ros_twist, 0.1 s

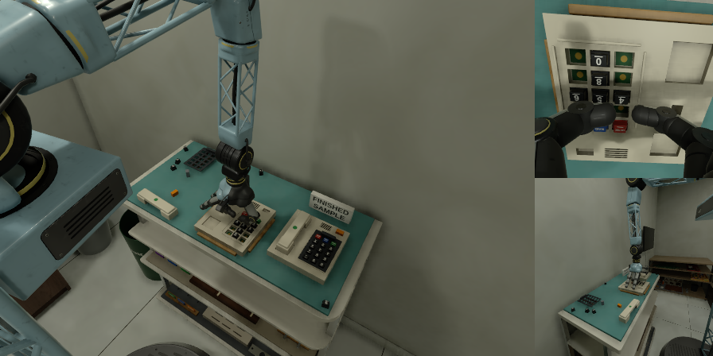R 536 -121 55, 1 1 -100, 16 99 1, 17, tips 0 -21 158, 30 124 157, 0 19 160, -30 124 157. Base. Camera -98 -452 896, 69 25 -68, 37 -93 3

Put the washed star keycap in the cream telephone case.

twist: {linear: {x: 0.176, y: 0.018, z: 0.023}, angular: {x: -0.02, y: -0.19, z: 0.24}}
gripper: {position: 0.017}
thumb: {thumb_x: 0.000, thumb_y: 0.000, thumb_z: 0.000}
index: {index_x: 0.000, index_y: 0.000, index_z: 0.000}
middle: {middle_x: 0.000, middle_y: 0.000, middle_z: 0.000}
ring: {ring_x: 0.000, ring_y: 0.000, ring_z: 0.000}
cmd_vel: {linear: {x: 0.000, y: 0.000}, angular: {z: 0.00}}
